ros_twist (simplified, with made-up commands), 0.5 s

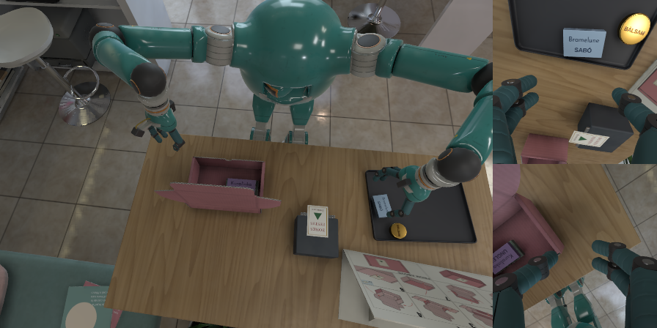R 440 -327 194, 16 -10 -98, -50 -86 1, 40, tips 0 -29 145, 12 28 147, -12 28 146. L 512 305 119, 4 -22 -98, 97 23 -1, 89, tips 0 54 146, 12 -52 147, -12 -52 147. Base. Camera 754 -22 891, -36 -10 -93, -12 99 -5

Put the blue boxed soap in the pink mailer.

right_twist: {linear: {x: 0.000, y: 0.000, z: 0.000}, angular: {x: 0.00, y: 0.00, z: 0.00}}
right_gripper: {position: 0.040}
right_thumb: {thumb_x: 0.000, thumb_y: 0.000, thumb_z: 0.000}
right_index: {index_x: 0.000, index_y: 0.000, index_z: 0.000}
right_middle: {middle_x: 0.000, middle_y: 0.000, middle_z: 0.000}
left_twist: {linear: {x: 0.003, y: 0.049, z: -0.063}, angular: {x: -0.02, y: 0.00, z: 0.02}}
left_gripper: {position: 0.090}
left_thumb: {thumb_x: 0.000, thumb_y: 0.000, thumb_z: 0.000}
left_index: {index_x: 0.000, index_y: 0.000, index_z: 0.000}
left_middle: {middle_x: 0.000, middle_y: 0.000, middle_z: 0.000}
cmd_vel: {linear: {x: 0.000, y: 0.000}, angular: {z: 0.000}}
